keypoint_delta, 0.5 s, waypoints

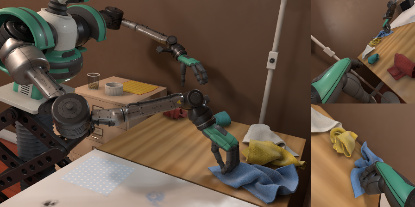R 228 472 836, 3 100 -2, 93 -3 -36, 0, tips 15 49 120, 22 57 124, 4 56 123, -13 55 122, -27 57 109. L 187 376 1393, 22 94 -26, -61 34 72, 96, tips 15 13 123, 21 -105 124, 4 -106 125, -13 -107 121, -27 -101 104. Base. Camera 670, 2 33 94, 100 -7 0

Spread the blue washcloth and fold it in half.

R497468502t500493504i499499501m500498502r500495500l500495500 L500500500t500500500i500499500m500501500r500500500l499497498 B500500500
